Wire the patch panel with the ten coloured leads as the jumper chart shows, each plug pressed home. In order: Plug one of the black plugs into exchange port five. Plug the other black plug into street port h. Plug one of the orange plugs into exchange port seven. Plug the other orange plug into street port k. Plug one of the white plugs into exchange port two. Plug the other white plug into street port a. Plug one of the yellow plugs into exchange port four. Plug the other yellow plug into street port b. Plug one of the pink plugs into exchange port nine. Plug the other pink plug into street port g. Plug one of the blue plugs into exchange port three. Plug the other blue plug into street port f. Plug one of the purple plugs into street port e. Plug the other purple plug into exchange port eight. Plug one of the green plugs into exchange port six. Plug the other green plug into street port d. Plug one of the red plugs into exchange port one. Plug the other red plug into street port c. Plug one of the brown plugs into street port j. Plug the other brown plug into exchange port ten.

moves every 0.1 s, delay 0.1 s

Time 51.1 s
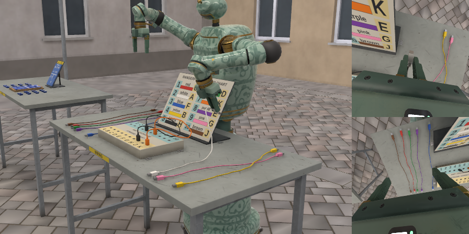C514 R450543793500600500561500421110e471495861 L536592656530593520558498418014e589531641

L441497527491500514500
L440498528492500514500e454508495
L440497528492500514500
L441496527491500514500
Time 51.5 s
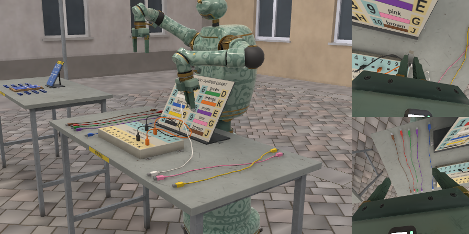C514 R450543793500600500561500421110e471496861 L506590668509599505558499419014e569535638

L441496527491500514500
L441496528491500514500
L442496528492500513500
L442496527492500514500
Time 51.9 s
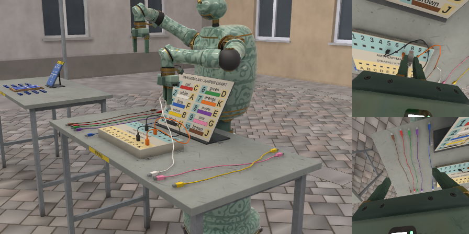C514 R450542793500600500561500421110e471495861 L480589680490599491559499419014e545538642

L441497528491500514500
L444504531490500515500
L450513533490500516500
L464527535490500516500
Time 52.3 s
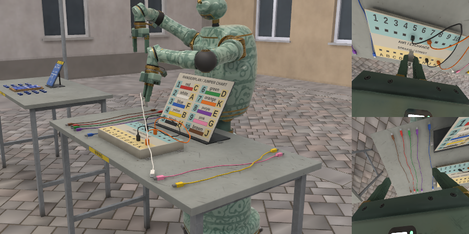C514 R450543793500600500561500421110e471495861 L456591692470593477559499420014e524542654

L477538535490501515500
L487544534494501511500
L494545532497501505500
L498530521499500502500
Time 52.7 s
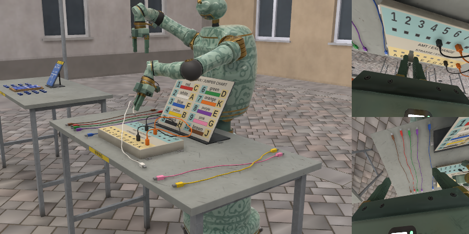C514 R450542793500600500561500421110e471495861 L448609707457584468559500419014e514555666

L500511509
L501502502
hold
hold
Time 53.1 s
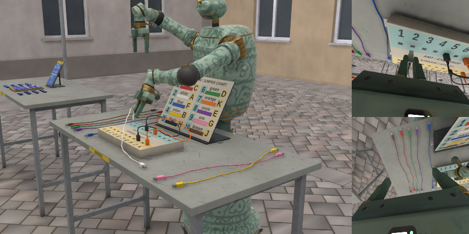C514 R450542793500600500561500421110e471495861 L448612709456584468559500420014e514557667

hold
hold
L500500500
L501504500500501501500
